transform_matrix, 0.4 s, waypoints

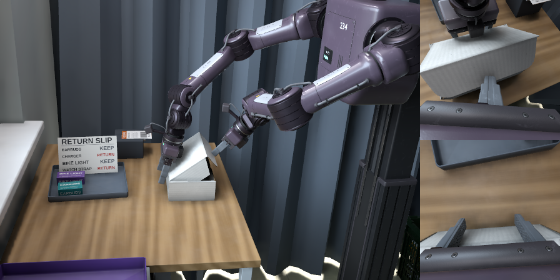R 587 -242 41, 27 -2 -96, -7 -100 0, 90. L 406 -214 127, 56 -31 -77, -49 -87 0, 0. Base. Camera 774 1217 792, -22 -90 -39, -98 21 6
right matrix: 0.960 -0.073 0.269 0.587 -0.071 -0.997 -0.016 -0.242 0.270 -0.003 -0.963 0.041; gripper: 0.090
left matrix: 0.674 -0.487 0.556 0.406 -0.374 -0.873 -0.313 -0.214 0.637 0.003 -0.770 0.127; gripper: 0.000
base: 0.000 0.000 0.000

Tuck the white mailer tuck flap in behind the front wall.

right matrix: 0.958 -0.072 0.278 0.587 -0.070 -0.997 -0.018 -0.242 0.279 -0.002 -0.960 0.023
left matrix: 0.714 -0.479 0.511 0.426 -0.391 -0.878 -0.278 -0.214 0.581 -0.001 -0.814 0.117
